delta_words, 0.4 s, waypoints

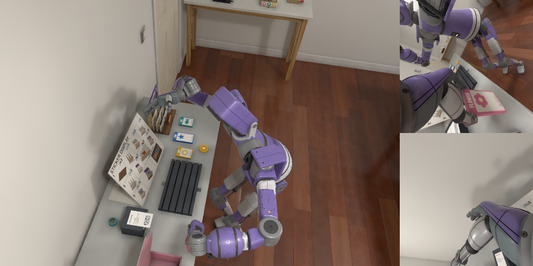R -136 1144 1116, -26 -6 -96, -93 29 23, 96, tips 15 -12 123, 21 106 124, 4 106 125, -13 107 122. L 31 1497 686, -39 91 16, -36 1 -93, 43, tips 15 -8 124, 16 -88 125, 6 -44 65, -10 -42 58. Base. Camera 1675, 4 76 65, 100 -5 0

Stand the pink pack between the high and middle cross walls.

R right 0 L up 9 tipaway 0 close 14t500487500i500512500m500499498r500500499 B500500500
